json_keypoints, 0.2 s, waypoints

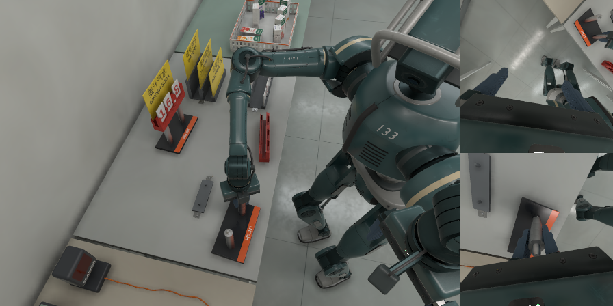R 456 -26 926, 0 0 -100, -100 0 0, 24. L 297 340 1308, 0 0 -100, 0 -100 0, 110. Base. Camera 546 397 1822, -10 -57 -82, -96 26 -7
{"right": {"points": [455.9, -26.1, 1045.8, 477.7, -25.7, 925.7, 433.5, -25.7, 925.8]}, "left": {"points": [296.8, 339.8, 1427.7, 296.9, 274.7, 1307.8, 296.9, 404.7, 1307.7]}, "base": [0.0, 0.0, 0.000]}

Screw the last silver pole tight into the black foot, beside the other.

{"right": {"points": [457.0, -26.4, 1045.8, 484.8, -25.4, 925.5, 426.6, -26.0, 926.1]}, "left": {"points": [296.9, 339.5, 1427.9, 297.0, 274.4, 1307.9, 297.0, 404.4, 1307.8]}}
